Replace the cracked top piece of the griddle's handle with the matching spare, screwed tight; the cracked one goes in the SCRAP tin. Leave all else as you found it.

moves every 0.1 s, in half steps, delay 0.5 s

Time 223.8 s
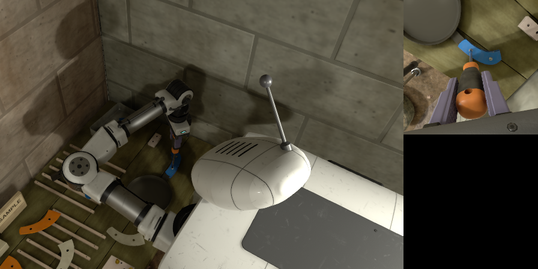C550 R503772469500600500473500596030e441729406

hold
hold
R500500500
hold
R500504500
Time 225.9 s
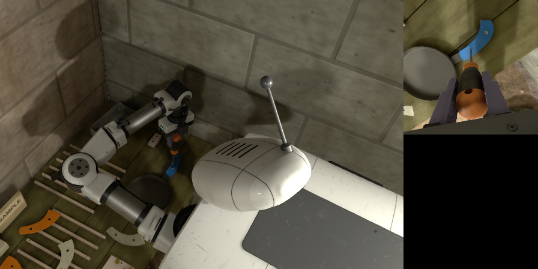C550 R502772469500600500578500562030e441729405

R500494500500490500500
R500484500500494500500
R500484500
R500494500500498500500
hold
hold
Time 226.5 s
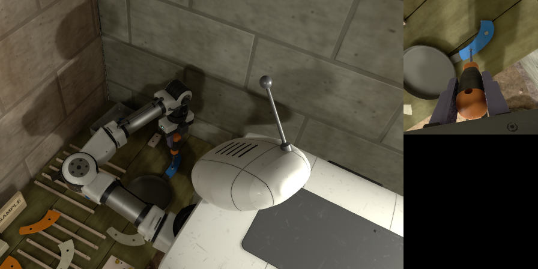C550 R502772469500600500576500565030e441728405

R494484501500492500508
R485470503500480500500
R454476509500448500500e494472472
R426490515500416500500e490472461
R412498519502400501500e488476457
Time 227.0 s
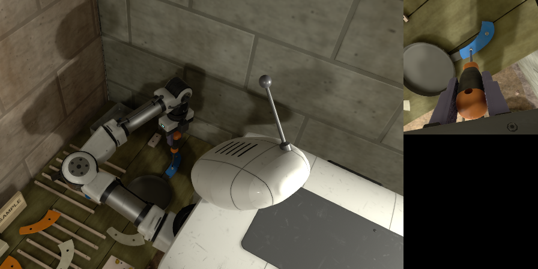C550 R502769469500600500574500568030e441727405

R411502523503400505500e496478471
R419506530501406511500e504474488
R428508534499412514500e515470510
R437512539496420520500e524472530
R445514543493426525500e535476552
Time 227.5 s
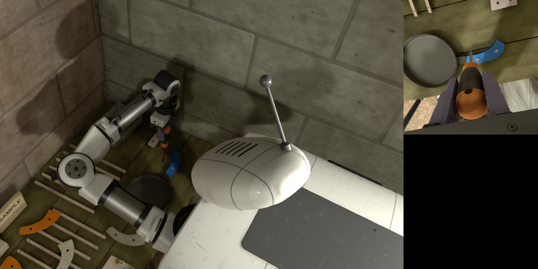C550 R491765471500600500535500594031e440722400

R451514545487430526500e543486568
R455514546484434523500e546498576
R462518541483442517500e545510575
R471524533486452514500e538520564
R482534522491470508500e523524545
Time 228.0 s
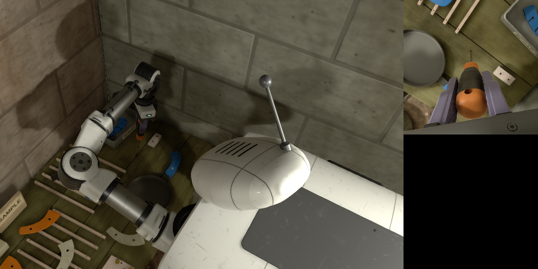C550 R471767480489599494455500589031e442716400

R496542515496486505500
R508540519503494500500
R519536531505500497500
R526536544511500493500
R534544553516502490508
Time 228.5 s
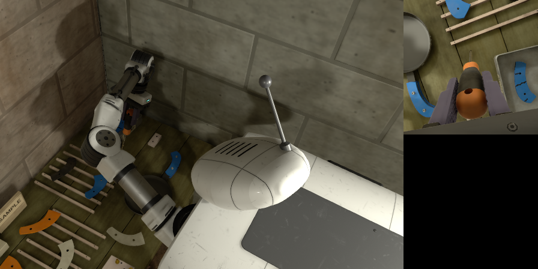C550 R461773490482594471416500554031e453716418

R533556558521502486500e503532515
R535566562524500486500e501538514
R533572558524500486500e497542507
R531574551521502486500e496544507
R522570539519502490500e493542502
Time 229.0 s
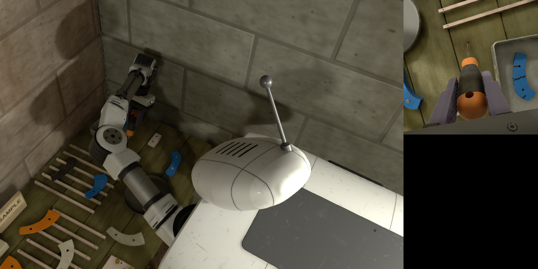C550 R464782498484595474413500550032e457723425

R517564530515500491500e493536496
R510556519512500494500
R507548513509500495500
R504538508
R503530505504500498510
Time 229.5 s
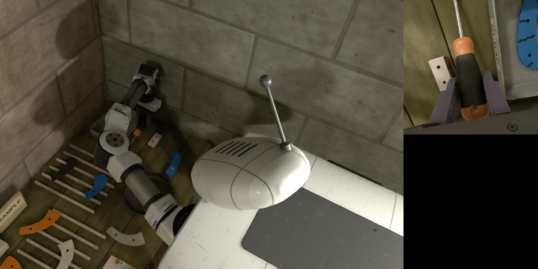C550 R473800513495600492414500550032e458733430

R503518503
hold
hold
R500502500501500498500
hold
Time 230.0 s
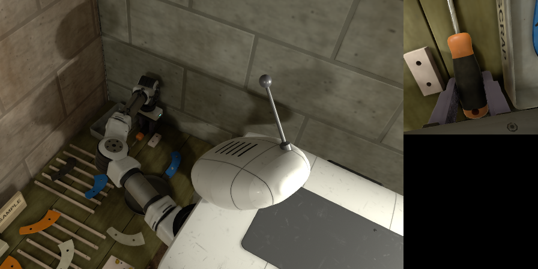C550 R475813517499600499413500550031e457742430

hold
hold
R500496500
R500480500
R500462500
R500452500
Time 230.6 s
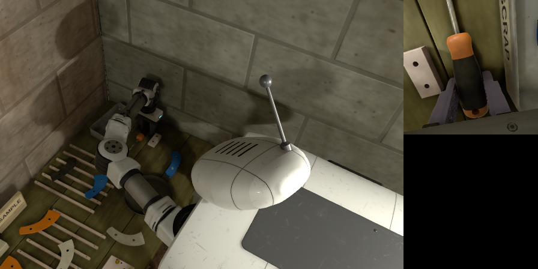C550 R475814517500600500413500550038e457743430

R500456500e501474496
R500474500e503480500
R500490500
hold
hold
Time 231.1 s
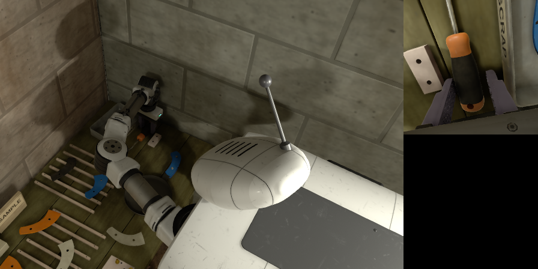C550 R475810517500600500413500550042e456741429

R504484493
R504466485
R508444478
R510432472e488460477
R510426469e489454476
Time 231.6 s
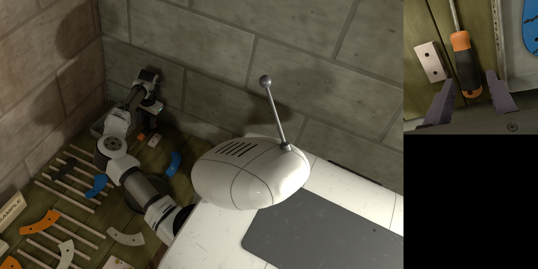C550 R475804517500600500414500550042e457738429

R510428469e491458477
R507442475e494468482
R507456482e497476487
R503478490
R501492498
